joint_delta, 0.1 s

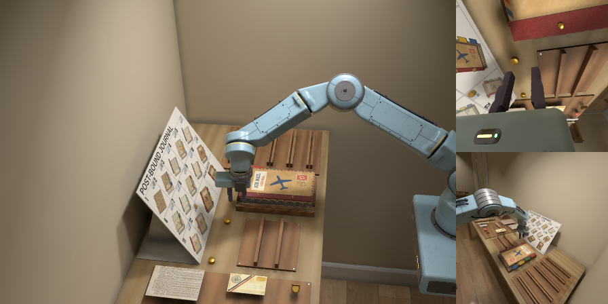R joints 23 63 45 72 -65 73 -89, 695 -12 81, 0 1 -100, -100 -8 0, 30. Torso joints 584. Base. Camera 455 1250 1240, 17 -78 -61, -98 -17 -5

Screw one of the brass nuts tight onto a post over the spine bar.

R477550515426466534275500 B500500500
